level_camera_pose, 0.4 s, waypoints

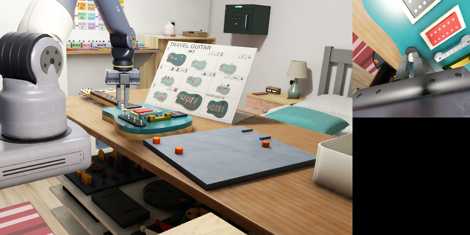R -172 274 1146, 0 100 0, 96 0 29, 11. Base. Camera 354, 1 26 97, 100 -4 0
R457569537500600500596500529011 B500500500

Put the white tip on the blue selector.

R457569536500600501596500529008
